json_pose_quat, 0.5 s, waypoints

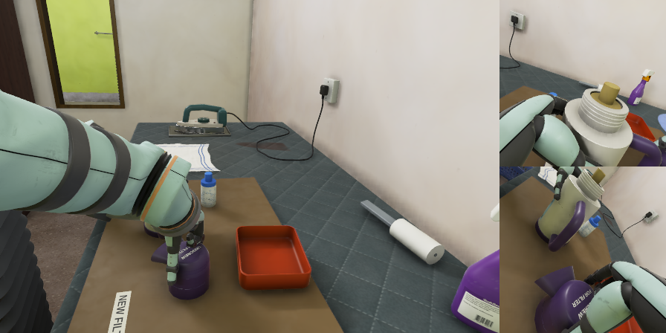R 478 -254 77, 0 0 -100, 63 78 0, 59, tips 12 -9 104, 13 87 105, 5 37 58. L 470 -67 113, 23 -87 -44, -97 -26 0, 74, tips 12 2 105, 18 -85 105, 4 -84 106. Base. Camera 404 -642 398, 38 84 -38, 92 -39 5
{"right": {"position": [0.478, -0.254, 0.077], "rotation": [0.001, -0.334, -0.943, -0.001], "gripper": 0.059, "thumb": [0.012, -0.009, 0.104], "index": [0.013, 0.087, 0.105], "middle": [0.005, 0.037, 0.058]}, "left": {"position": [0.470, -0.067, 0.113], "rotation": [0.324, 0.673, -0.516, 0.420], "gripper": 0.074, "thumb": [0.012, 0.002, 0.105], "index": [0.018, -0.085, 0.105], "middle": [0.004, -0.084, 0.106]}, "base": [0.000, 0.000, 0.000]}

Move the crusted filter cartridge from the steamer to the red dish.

{"right": {"position": [0.479, -0.247, 0.118], "rotation": [0.010, -0.354, -0.935, -0.011], "gripper": 0.056, "thumb": [0.013, -0.007, 0.105], "index": [0.013, 0.083, 0.106], "middle": [0.005, 0.037, 0.062]}, "left": {"position": [0.470, -0.068, 0.111], "rotation": [0.323, 0.672, -0.516, 0.421], "gripper": 0.059, "thumb": [0.010, -0.035, 0.103], "index": [0.018, -0.062, 0.108], "middle": [0.004, -0.063, 0.106]}}
